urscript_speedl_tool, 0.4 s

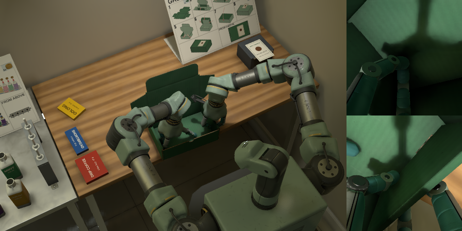R 97 1438 1029, -5 100 4, 85 2 53, 5, tips 0 -16 145, 6 6 148, -6 5 148. L -89 1446 951, -22 97 -3, 92 22 31, 72, tips 0 118 122, 5 2 144, -7 -6 145. Base. Camera 2262, -3 80 60, 100 4 0

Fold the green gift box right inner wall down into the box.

speedl(in_tool([-0.001, 0.000, -0.001, 0.00, 0.00, 0.00]), a=5) # right
rq_move(219) # right
set_thumb([0.000, -0.102, 0.035]) # right
set_index([0.028, 0.008, 0.003]) # right
set_middle([-0.010, 0.005, 0.003]) # right
speedl(in_tool([-0.001, 0.000, -0.001, 0.00, 0.00, 0.00]), a=5) # left
rq_move(131) # left
set_thumb([0.000, -0.014, 0.012]) # left
set_index([0.001, -0.003, 0.003]) # left
set_middle([0.003, 0.015, 0.002]) # left
set_base([0.000, 0.000, 0.000])
